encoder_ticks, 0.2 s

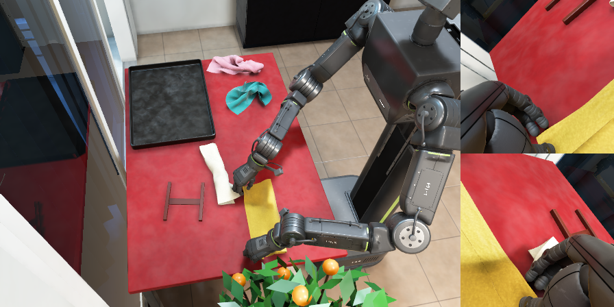R joints 38 -1 -59 68 10 -63 39, 536 90 23, -4 -2 -100, 94 34 -5, 16, tips 13 25 104, 21 54 106, 5 54 105, -8 34 54, -19 33 48. L joints 20 45 -32 87 37 -51 21, 541 324 24, -4 0 -100, -100 6 4, 16, tips 13 -25 105, 20 -54 105, 5 -54 105, -9 -34 53, -19 -34 48. Torso joints 760. Base. Camera 705 749 1161, -10 -58 -81, -99 16 1
2479,2032,1373,2820,2165,1337,2490,16,13,25,104,21,54,106,5,54,105,-8,34,54,-19,33,48,2277,2558,1685,3032,2465,1464,2286,16,13,-25,105,20,-54,105,5,-54,105,-9,-34,53,-19,-34,48,760,0,0,2048

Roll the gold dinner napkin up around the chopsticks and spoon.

2479,2032,1373,2820,2165,1337,2490,17,13,25,104,20,54,106,5,54,105,-8,34,55,-17,33,50,2277,2558,1685,3032,2465,1464,2286,16,13,-25,104,20,-53,105,5,-55,105,-8,-34,55,-18,-33,50,760,0,0,2048
